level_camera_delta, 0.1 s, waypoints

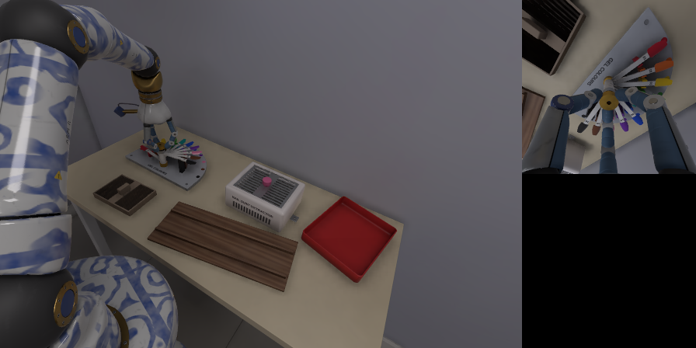R -277 478 689, 0 100 0, 31 0 95, 23, tips 0 -20 147, 17 9 146, -18 8 146. Base. Camera 1323, 6 64 77, 100 -9 0

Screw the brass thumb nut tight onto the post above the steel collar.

R499499503501579500485t500510496i492498497m509497496 B500500499
